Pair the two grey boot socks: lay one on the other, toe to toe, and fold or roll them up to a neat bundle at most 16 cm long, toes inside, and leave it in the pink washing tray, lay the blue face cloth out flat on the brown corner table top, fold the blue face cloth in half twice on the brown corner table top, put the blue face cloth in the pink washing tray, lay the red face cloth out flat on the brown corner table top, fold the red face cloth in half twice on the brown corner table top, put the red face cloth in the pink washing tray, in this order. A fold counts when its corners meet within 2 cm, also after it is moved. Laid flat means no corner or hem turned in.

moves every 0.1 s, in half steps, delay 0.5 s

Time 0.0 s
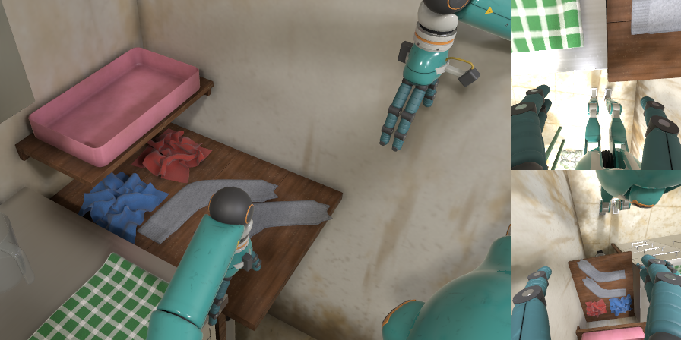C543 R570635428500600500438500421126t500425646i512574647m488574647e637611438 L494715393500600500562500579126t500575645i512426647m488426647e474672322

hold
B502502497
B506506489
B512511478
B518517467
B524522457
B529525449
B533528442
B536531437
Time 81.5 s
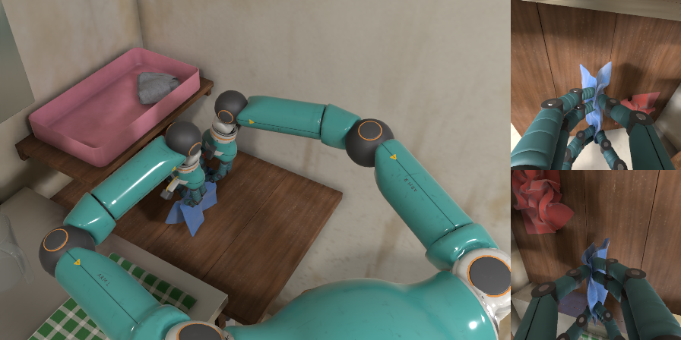C543 R477718480475596515584529454002t500483645i512503646m488501647e559658438 L465718459493596527415480549000t500510646i512492646m488495648e422680387

R572546457504500507500e578488510 L569546459504500507500
R570550458502500504500e565492506 L569548459502500504500e532508526
R567550460502500504500 L567550460e533502528
R568552461500500500500 L565550461
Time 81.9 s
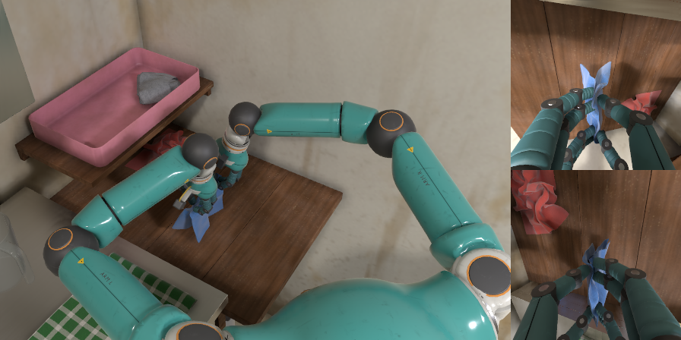C543 R484721476470593519582536456002t500483645i512503646m488501647e572655443 L473722455487594531417473549000t500510646i512492646m488495648e424682389

R568556461495500496500 L563554461496500497500
R562552464496500493500 L562552462494500494500
R560552463495500491500 L559552462494500492500
R555544468494500489500e522508499 L554544466494500489500
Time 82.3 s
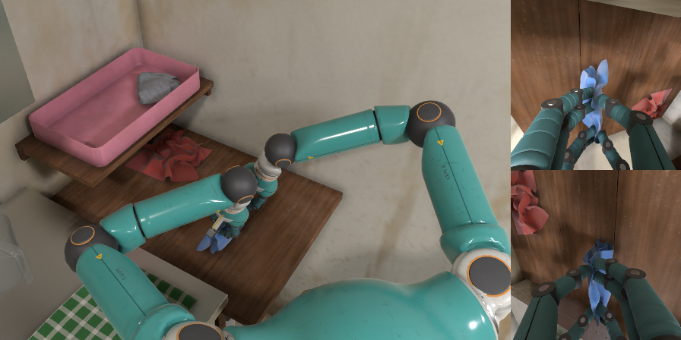C543 R499731466464590523580543457002t500483645i512503646m488501647e590652446 L488731446482592535419466548000t500510646i512492646m488495648e431687395

R551534473493500488500 L547534470493500488500
R540520476494500489500 L540522476494500489500
R533512480493500490500 L531514481494500492500
R519502490 L517502489497500495500
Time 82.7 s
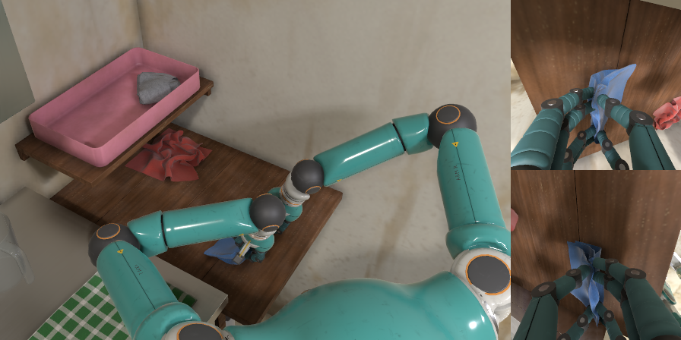C543 R514742458466591522580541457002t500483645i512503646m488501647e600655447 L502743437483593533419468548000t500510646i512492646m488495648e439693399

L506500494498500496500
hold
hold
hold
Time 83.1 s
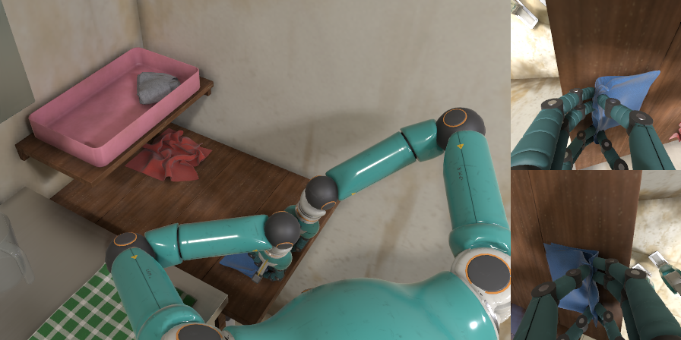C543 R525750451473595518583532455002t500483645i512503646m488501647e604657446 L513750430490595529416476549000t500510646i512492646m488494648e445700400

Rt500514494i500494496m500493495 Lt500486493i500508496m500512494
Rt500506498i500505499m500505498 Lt500497497i500500499m500500497
Rt500499500i500513501m500515500 Lt500505499i500493500m500491498
Rt500497501i500514501m500515501 Lt500507500i500492501m500490499
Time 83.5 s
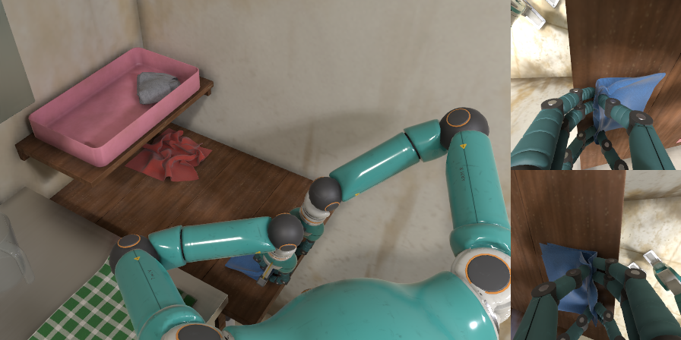C543 R527751449475595516584530454002t500483645i512503646m488501647e605656446 L515751429493596528416479550000t500510646i512492646m488494648e446702400

Rt500496501i500512501m500514501 Lt500508500i500492500m500490499
Ri500505500m500506500 Lt500504500i500496500m500495500
Rt500499500 Lt500501500i500499500
Ri500499500m500499500
hold
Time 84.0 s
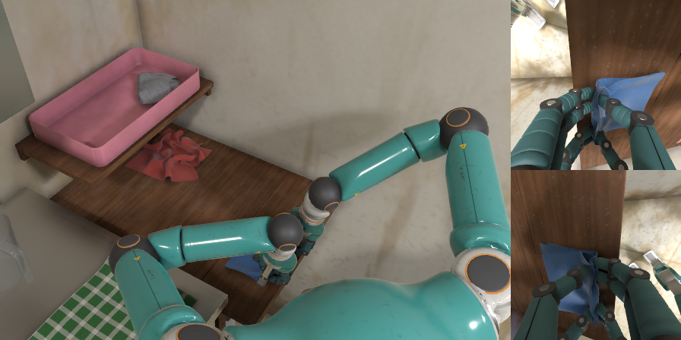C543 R527751449475595516584530454009t500484645i512511646m488510646e605656446 L515751429493596528416480550005t500512645i512489646m488490646e446702400

hold
R504478498t500497500i500503500m500503500 L504476498t500504500i500496500m500496500
R509458495500502500500t500489500i500511500m500511500 L509456495500500504500t500512500i500488500m500488500
R513468495502502508500 L513468491502498517500t500512500i500488500e536460533
R516494496502502517500 L514494488503498528500e554454541
R515506499501502520500e545512494 L513504491504498529500e558454537
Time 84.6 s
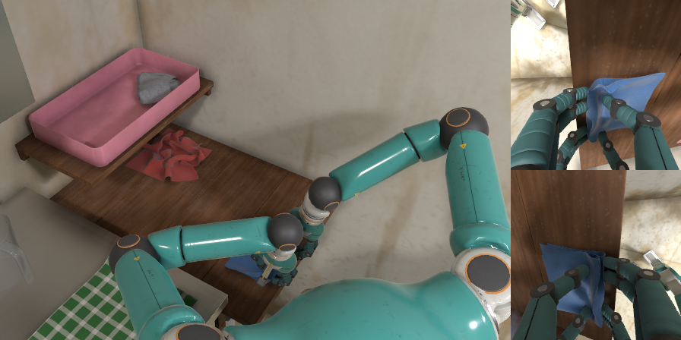C543 R527751449475595516584530454020t500481646i512518647m488518647e605656446 L515751429493596528416479550017t500517645i512484647m488483646e446702400

R512506501502502517500 L510504493504496525500e555458530
R508504498502502512500 L505504493503498519500e544468519
R505504497501500511500 L505504493501498515500e536480512
Le522488507
